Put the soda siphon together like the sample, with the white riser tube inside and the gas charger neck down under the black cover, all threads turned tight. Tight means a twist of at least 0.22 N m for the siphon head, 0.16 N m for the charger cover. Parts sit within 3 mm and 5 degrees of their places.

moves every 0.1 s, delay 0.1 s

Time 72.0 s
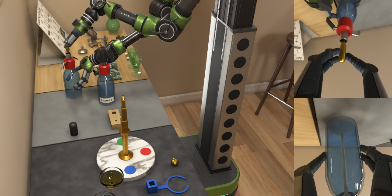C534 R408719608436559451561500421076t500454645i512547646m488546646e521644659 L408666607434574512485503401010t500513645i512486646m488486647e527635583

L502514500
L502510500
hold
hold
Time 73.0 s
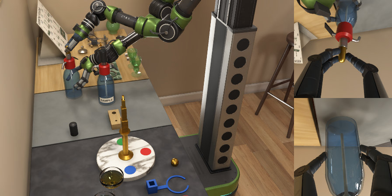C534 R408719608436559451561500421076t500454645i512547646m488546646e521644659 L408671607435575512485503401011t500514646i512486647m488485647e527636583

L510485498t500504500i500496500m500496500
L518473496t500508500i500492500m500493500
L526465487500499501500t500515500i500485500m500486499
L530465475500497501500t500522500i500478500m500479499
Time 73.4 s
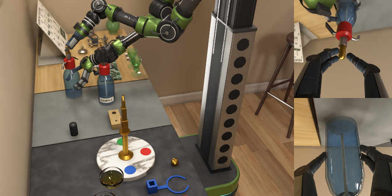C534 R408719608436559451561500421076t500454645i512547646m488546646e521644659 L410668606435575512485503401020t500519646i512481647m488481647e529636583

L528476456500494501500i500483500
L524490440499491501500
L521504429499489502500
L519514426499488502500
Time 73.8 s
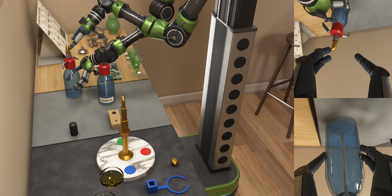C534 R408719608436559451561500421076t500454645i512547646m488546646e521644659 L418659595433574509490503401060t500539646i512462647m488462646e536640578

L518525428499488502500
L517534432499489502500
L516545437499490502500
L515552443499491501500
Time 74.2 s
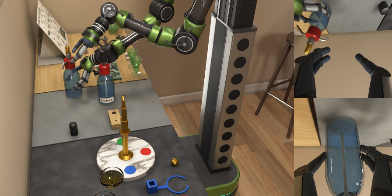C534 R408719608436559451561500421076t500454645i512547646m488546646e521644659 L424668570431573499503502400063t500541646i512461647m488460646e546645569

L513558448499492501500
L512562452498492501500
L512565454498492501500
L512565456499492501500
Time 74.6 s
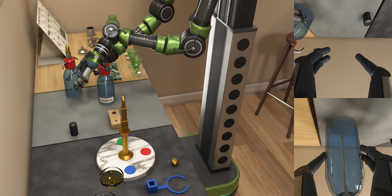C534 R408719608436559451561500421076t500454645i512547646m488546646e521644659 L427683555431572493511501401063t500541646i512460647m488460646e550646567

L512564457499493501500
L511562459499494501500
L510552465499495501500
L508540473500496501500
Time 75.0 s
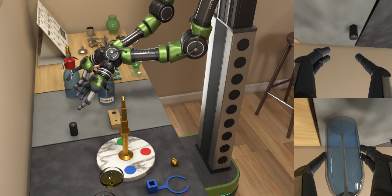C534 R408719608436559451561500421076t500454645i512547646m488546646e521644659 L430704540431571487519500402063t500541646i512460647m488460646e550646565

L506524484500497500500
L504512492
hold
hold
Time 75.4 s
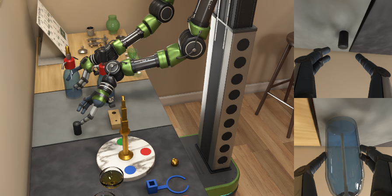C534 R408719608436559451561500421076t500454645i512547646m488546646e521644659 L432715533431571484522500403063t500541646i512460647m488460646e548645564

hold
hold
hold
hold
